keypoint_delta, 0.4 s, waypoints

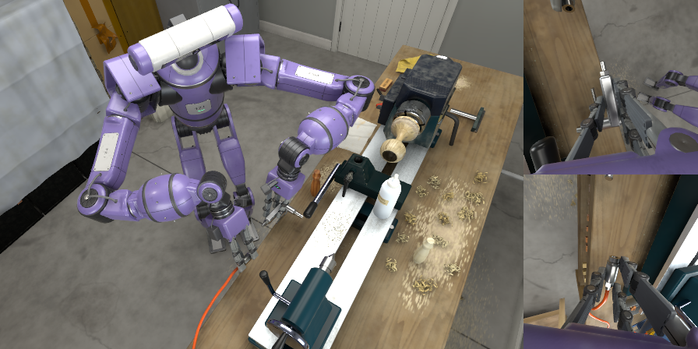R -108 953 437, 26 88 -40, 72 -45 -52, 20. L -8 968 606, -23 96 -15, -78 -9 61, 22. Camera 1050, -4 79 61, 100 6 0

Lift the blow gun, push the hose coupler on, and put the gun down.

R482492547537461445507472472 L508499474475485485439485509
